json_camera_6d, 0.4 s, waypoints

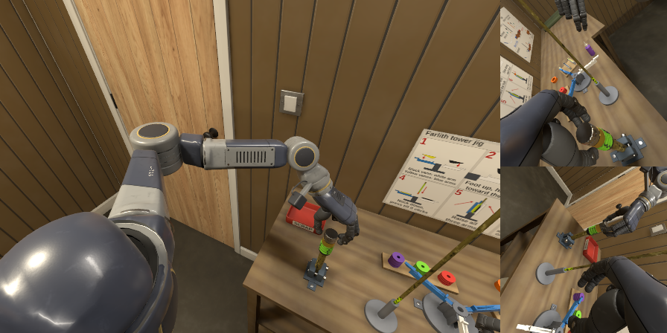R 422 297 344, 26 54 80, -74 -42 52, 43, tips 15 18 124, 23 76 125, 6 76 125, -10 40 66, -22 39 60. L 204 171 543, 0 78 62, -90 -26 34, 38, tips 15 -20 125, 24 -73 126, 6 -73 125, -10 -41 66, -21 -39 59. Base. Camera 690, 0 -78 -63
{"right": {"position": [0.422, 0.297, 0.344], "rotation": [-0.616, 0.732, -0.291, -0.743, -0.417, 0.524], "gripper": 0.043, "thumb": [0.015, 0.018, 0.124], "index": [0.023, 0.076, 0.125], "middle": [0.006, 0.076, 0.125], "ring": [-0.010, 0.040, 0.066], "little": [-0.022, 0.039, 0.060]}, "left": {"position": [0.204, 0.171, 0.543], "rotation": [-0.427, 0.564, -0.707, -0.904, -0.262, 0.337], "gripper": 0.038, "thumb": [0.015, -0.020, 0.125], "index": [0.024, -0.073, 0.126], "middle": [0.006, -0.073, 0.125], "ring": [-0.010, -0.041, 0.066], "little": [-0.021, -0.039, 0.059]}, "base": [0.000, 0.000, 0.000]}

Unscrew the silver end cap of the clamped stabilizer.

{"right": {"position": [0.423, 0.297, 0.344], "rotation": [-0.616, 0.732, -0.291, -0.743, -0.418, 0.523], "gripper": 0.043, "thumb": [0.015, 0.018, 0.125], "index": [0.023, 0.076, 0.125], "middle": [0.006, 0.076, 0.125], "ring": [-0.010, 0.040, 0.066], "little": [-0.021, 0.039, 0.059]}, "left": {"position": [0.204, 0.172, 0.544], "rotation": [-0.958, 0.178, -0.225, -0.287, -0.599, 0.748], "gripper": 0.038, "thumb": [0.015, -0.020, 0.125], "index": [0.023, -0.073, 0.126], "middle": [0.006, -0.074, 0.125], "ring": [-0.010, -0.040, 0.065], "little": [-0.021, -0.039, 0.060]}, "base": [0.000, 0.000, 0.000]}
